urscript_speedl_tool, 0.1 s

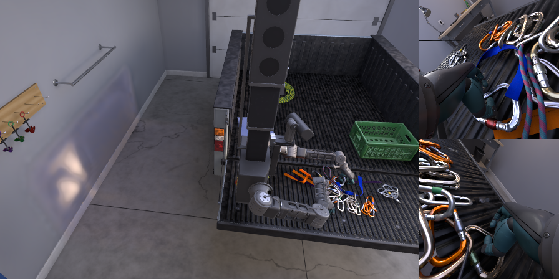R 766 1512 1051, 0 100 0, 46 0 -89, 13, tips 17 27 106, 17 67 107, 6 43 74, -10 40 66. L 995 1520 1304, 0 100 1, -76 -1 64, 17, tips 17 -24 106, 17 -70 107, 6 -43 74, -10 -40 66. Base. Camera 1517, -1 64 77, 100 1 0

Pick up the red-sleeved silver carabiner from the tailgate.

speedl(in_tool([0.002, -0.003, 0.020, 0.00, 0.00, 0.00]), a=5) # right
rq_move(221) # right
set_thumb([0.000, 0.000, 0.000]) # right
set_index([0.000, 0.000, 0.000]) # right
set_middle([0.000, 0.000, 0.000]) # right
set_ring([0.000, 0.000, 0.000]) # right
speedl(in_tool([0.000, -0.001, 0.018, 0.00, 0.00, 0.00]), a=5) # left
rq_move(209) # left
set_thumb([0.000, 0.000, 0.000]) # left
set_index([0.000, 0.000, 0.000]) # left
set_middle([0.000, 0.000, 0.000]) # left
set_ring([0.000, 0.000, 0.000]) # left
set_base([0.000, 0.000, 0.00])
